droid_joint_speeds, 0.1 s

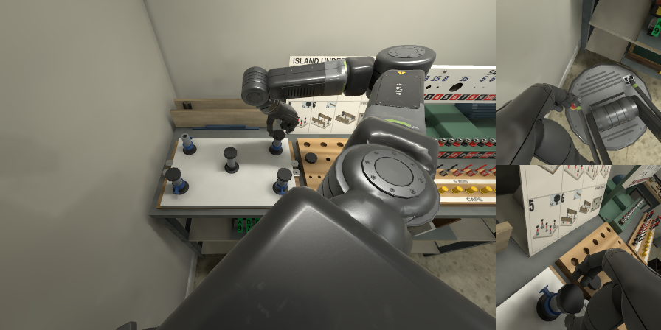R joints 90 81 -102 118 68 -112 154, 296 -479 954, 0 0 -100, -46 -89 0, 46, tips 9 16 124, 25 77 125, 6 77 125, -10 43 56, -22 41 51. L joints -35 10 -4 140 22 -102 28, 101 145 789, -61 -35 -71, -75 -2 66, 96, tips 15 12 123, 21 -106 124, 4 -106 125, -13 -107 122, -28 -104 102. Torso joints 336. Base. Head -46 54. Camera 46 -55 1418, 40 -42 -81, -72 -69 1

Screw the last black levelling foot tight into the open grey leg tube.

[0.05, 0.28, 0.05, 0.31, -0.35, 0.09, -0.66, 0.37, 0.010, 0.004, 0.005, 0.000, 0.000, 0.000, 0.000, 0.000, 0.000, 0.000, -0.001, 0.012, 0.005, -0.010, 0.017, 0.00, 0.00, 0.00, 0.00, 0.00, 0.00, 0.00, 0.00, 0.000, 0.000, 0.000, 0.000, 0.000, 0.000, 0.000, 0.000, 0.000, 0.000, 0.000, 0.000, 0.000, 0.000, 0.000, 0.000, 0.000, 0.000, 0.00, 0.00, 0.00]
